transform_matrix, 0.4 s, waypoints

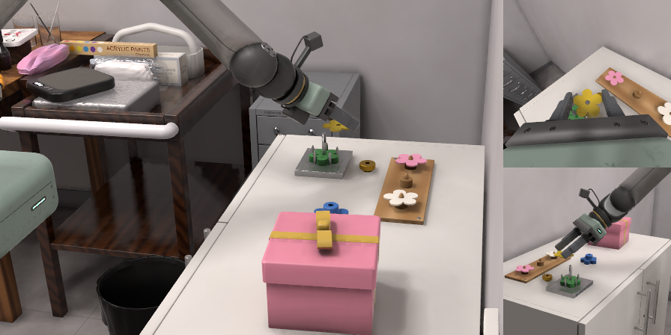R 543 489 102, 53 59 -61, 74 -67 0, 55. Camera 778 -790 578, -28 87 -40, 96 28 -5
matrix: 0.409 0.744 0.529 0.543 0.457 -0.668 0.587 0.489 0.790 0.002 -0.613 0.102; gripper: 0.055

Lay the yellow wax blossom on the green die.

matrix: 0.363 0.808 0.464 0.513 0.498 -0.589 0.636 0.504 0.788 0.000 -0.616 0.088; gripper: 0.053
